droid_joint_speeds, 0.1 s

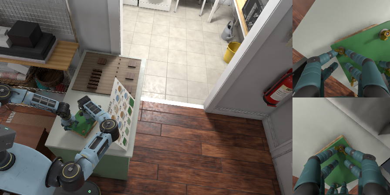R joints 76 20 -101 74 -99 71 16, 510 -77 895, 0 1 -100, -76 -65 0, 16, tips 18 -16 131, 19 16 131, -19 15 131, -19 -15 131. L joints 93 11 -125 90 -87 55 41, 430 24 896, 0 0 -100, 80 -60 0, 16, tips 18 16 132, 19 -16 131, -19 -16 131, -19 16 131. Torso joints 802. Base. Camera -43 -489 2142, 56 5 -83, 22 -97 9

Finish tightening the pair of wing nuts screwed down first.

[0.04, -0.03, -0.06, -0.03, 0.06, -0.04, 0.28, 0.88, 0.000, 0.000, 0.000, 0.000, 0.000, 0.000, 0.000, 0.000, 0.000, 0.000, 0.000, 0.000, 0.00, 0.00, 0.00, 0.00, 0.00, 0.00, 0.00, 0.87, 0.000, 0.000, 0.000, 0.000, 0.000, 0.000, 0.000, 0.000, 0.000, 0.000, 0.000, 0.000, 0.001, 0.000, 0.000, 0.00]
